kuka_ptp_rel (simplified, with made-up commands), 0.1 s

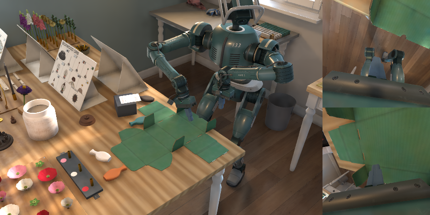R joints 87 23 -98 90 -84 57 -111, 484 22 61, 4 43 -90, -8 -90 -43, 0. L joints 107 34 -113 132 92 -70 90, 305 102 76, 0 0 -100, -8 -100 0, 0. Torso joints 299. Base. Camera 1680 755 1109, -65 -50 -57, -61 79 0

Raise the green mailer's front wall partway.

R: PTP_REL {A1 0.04, A2 0.13, A3 0.00, A4 0.21, A5 -0.05, A6 -0.04, A7 0.08}
L: PTP_REL {A1 0.01, A2 -0.18, A3 0.04, A4 0.08, A5 -0.04, A6 -0.02, A7 0.27}
SET_base({forward 6.6, left 11.2, turn_left -1.10})
